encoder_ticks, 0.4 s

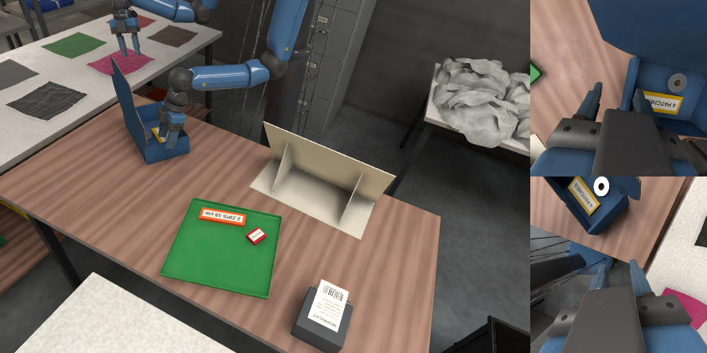R joints 14 11 100 21 -115 -67, 479 -242 228, -1 34 -94, 88 -45 -17, 40. L joints -6 1 93 -1 -77 6, 503 179 117, 29 -1 -96, 1 -100 1, 58. Torso joints 826. Base. Camera 760 1061 863, -45 -55 -70, -84 52 12
2212,2169,3187,2289,744,1282,40,1984,2055,3105,2033,1175,2121,58,826,0,0,2048

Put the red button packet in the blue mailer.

2211,2169,3187,2288,744,1283,40,2187,2081,3087,2078,1130,1940,58,826,0,0,2048
